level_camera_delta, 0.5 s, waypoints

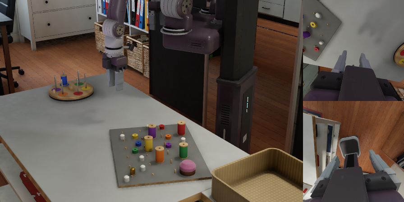R 24 571 2294, 0 100 0, 50 0 86, 94. L -145 645 1658, -1 100 1, -64 -2 77, 42. Base. Camera 789, 0 39 92, 100 1 0

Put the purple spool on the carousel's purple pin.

R500500500500500500500 L620518347499472500500 B500500500
